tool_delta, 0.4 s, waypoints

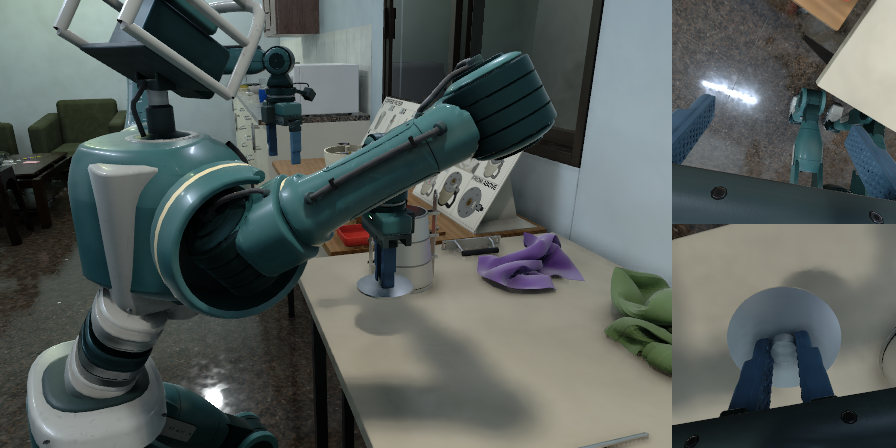R 76 354 766, 1 100 0, -25 0 97, 20. L -124 221 1162, 0 100 0, 52 0 -85, 110. Base. Camera 455, 0 32 95, 100 1 0

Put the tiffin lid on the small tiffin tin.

R461538422500500549480 B500500500
